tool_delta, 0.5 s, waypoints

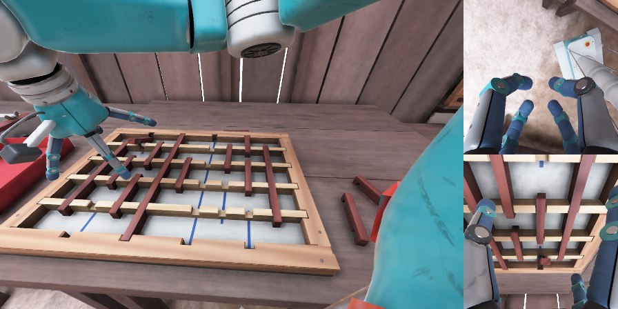R -238 196 269, 0 96 29, -67 -21 71, 126, tips 0 -73 123, 91 0 113, 0 72 123, -94 0 111. L -435 52 -65, 1 100 -1, 39 0 92, 31, tips 0 22 123, 22 0 123, 0 -22 123, -22 0 123. Base. Head -43 38. Camera 278, 0 61 79, 100 0 0

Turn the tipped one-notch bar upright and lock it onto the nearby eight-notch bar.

R482521498504506480474t500517500i504500496m500482500r498500498 L500500500500500500501t500501499i500500500m500500500r500500500 B500500500
